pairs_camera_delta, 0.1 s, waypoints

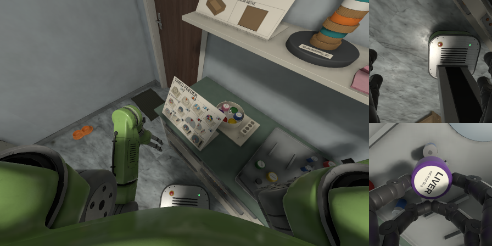R 712 265 607, 1 53 85, -98 16 -9, 43, tips 18 -28 146, 18 31 147, -18 6 141, -18 -5 141. L -195 117 635, 0 53 85, 100 5 -3, 126, tips 18 74 147, 18 -74 147, -18 -74 147, -18 74 147. Base. Camera 781, 0 -53 -85

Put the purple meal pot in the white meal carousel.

R: position x=-23 y=-21 z=+12 rotation rx=+0.0 ry=+3.1 rz=+6.1 grip=-15 thumb thumb_x=+0 thumb_y=+25 thumb_z=-9 index index_x=+0 index_y=-38 index_z=-14 middle middle_x=+0 middle_y=-14 middle_z=-8 ring ring_x=+0 ring_y=+13 ring_z=-8 | L: position x=+0 y=+0 z=+0 rotation rx=+0.1 ry=+0.1 rz=-0.1 | base forward=+0 left=+0 turn_left=+0.0
